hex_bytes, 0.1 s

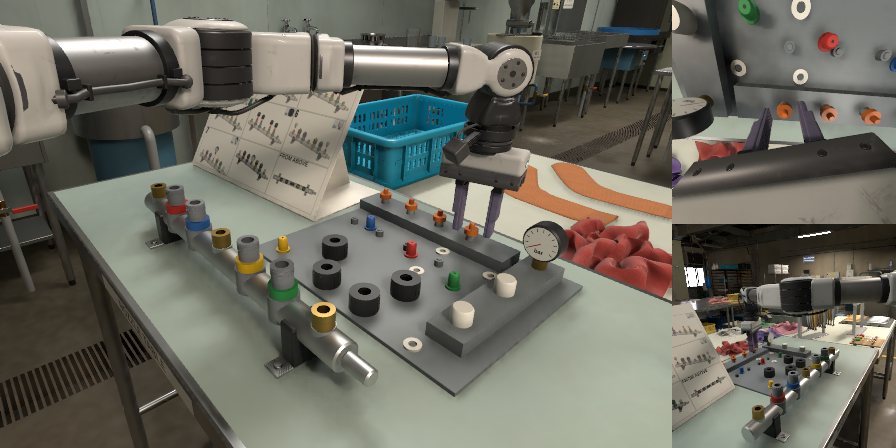R 211 304 607, -1 100 -1, -85 0 53, 36. Base. Camera 351, 0 45 89, 100 -1 0

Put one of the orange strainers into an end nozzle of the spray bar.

8017FF806800800800DDA800800800
